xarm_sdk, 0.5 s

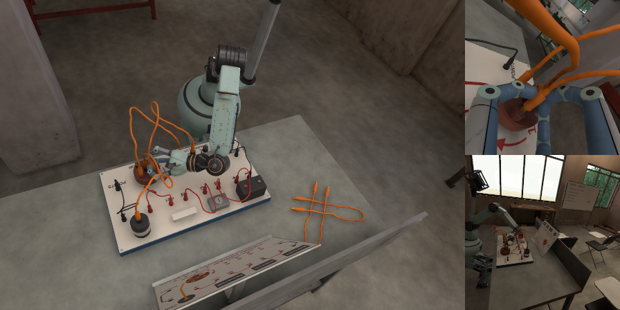R 324 -432 129, -54 -81 -24, -84 49 24, 9, tips 0 -18 133, 9 8 130, -6 6 129. Base. Camera 1004 -530 1047, -52 33 -79, 43 90 10
arm.set_servo_cartesian([323.5, -432.0, 128.6, 135.6, -70.3, -77.7])
arm.set_gripper_position(56)
arm.move_thumb(0.0, -17.7, 132.8)
arm.move_index(8.6, 7.6, 129.9)
arm.move_middle(-6.3, 6.0, 129.1)
base.move(0.0, 0.0, 0.0)

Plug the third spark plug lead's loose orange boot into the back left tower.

arm.set_servo_cartesian([328.3, -425.0, 127.3, 135.2, -70.2, -77.2])
arm.set_gripper_position(3)
arm.move_thumb(0.0, -7.4, 126.2)
arm.move_index(8.9, -0.5, 128.2)
arm.move_middle(-7.6, -1.4, 127.8)
base.move(0.0, -0.1, 0.0)
